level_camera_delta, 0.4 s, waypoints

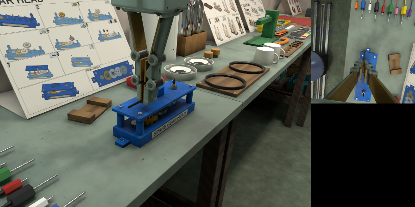R -8 223 533, 0 100 0, -81 0 59, 3. Base. Camera 331, 2 42 91, 100 -4 0

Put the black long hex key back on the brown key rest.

R497483503500499500497 B500500500
